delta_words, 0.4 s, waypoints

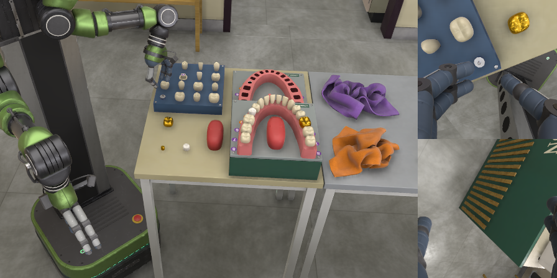R -291 941 609, 33 85 -41, 53 -53 -67, 126, tips 0 -75 146, 12 74 147, -12 74 147. L -164 1024 1306, 6 100 2, -56 5 -83, 30, tips 0 24 146, 12 -23 147, -12 -23 147. Base. Camera 1153, 1 71 70, 100 -1 0

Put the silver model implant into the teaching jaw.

R right 0 L right 2 down 10 away 15 ccw 9t500500500i500500500m500500500 B500500500
